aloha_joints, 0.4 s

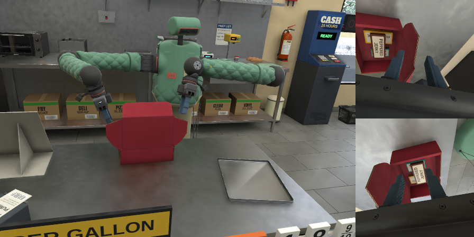R joints 99 48 -95 85 113 -85 -70, 871 -294 991, -9 31 -95, -96 -27 0, 40. L joints 97 34 -86 102 79 -79 -6, 847 31 1044, 40 -17 -90, 89 29 34, 40. Torso joints 561. Base. Camera 1923 1 1445, -93 1 -38, -2 100 6
[1.700, 0.594, -1.494, 1.776, 1.373, -1.374, -0.097, 0.36, 1.734, 0.844, -1.655, 1.478, 1.978, -1.492, -1.216, 0.37, 0.561, 0.000, 0.000, 0.000]

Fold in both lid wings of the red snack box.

[1.599, 0.686, -1.378, 1.698, 1.681, -1.311, -0.288, 0.36, 1.719, 0.733, -1.596, 1.162, 2.098, -1.585, -1.384, 0.37, 0.561, 0.000, 0.000, 0.000]
